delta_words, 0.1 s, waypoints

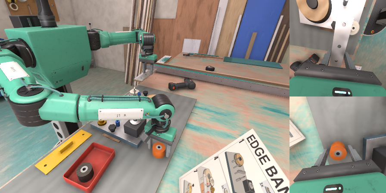R 55 479 385, 0 100 0, -88 0 48, 68. L 19 350 908, 0 100 0, -88 0 48, 43. Base. Camera 1317, 0 51 86, 100 1 0

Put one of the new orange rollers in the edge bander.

R down 1 tipaway 0 close 27 L right 0 ccw 1 close 10 B501501500
